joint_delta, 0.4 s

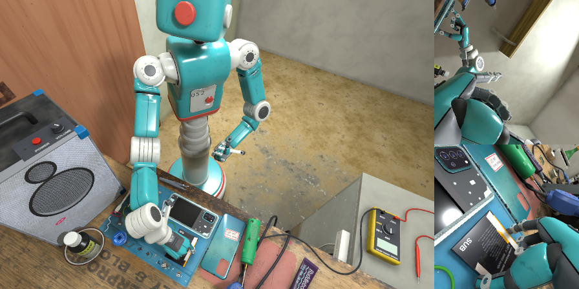R joints 55 21 -1 57 43 -81 -49, 472 -217 12, -1 -1 -100, 77 64 -1, 37, tips 10 0 82, 10 64 82, 5 29 43, -6 26 38, -14 27 34. L joints 29 22 -81 84 -135 -80 -22, 275 2 93, 6 6 100, -71 71 0, 50, tips 10 8 79, 15 -81 77, 4 -25 69, -7 -26 70, -16 -51 72. Torso joints 243. Camera 601 -220 651, -50 29 -81, 41 91 7

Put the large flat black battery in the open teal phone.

R512505498525500470521485t501516500i501481501m500500500r500500500l500500500 L499500500500500500500499t500500500i500499499m500500500r500501499l500500500
